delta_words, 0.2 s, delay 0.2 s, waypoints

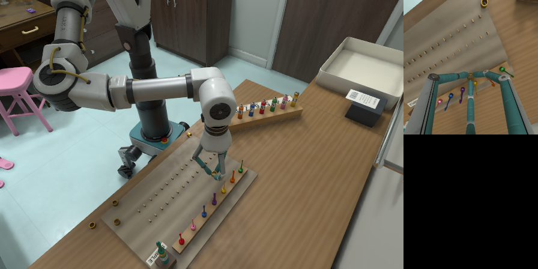R 32 644 425, 0 100 0, 99 0 -16, 12, tips 0 -13 198, 10 6 199, -11 6 199. Base. Camera 724, -1 74 67, 100 1 0

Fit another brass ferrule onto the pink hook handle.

R right 40 up 80 away 50 ccw 11 close 12t500512496i483489492m517490492 B500500500
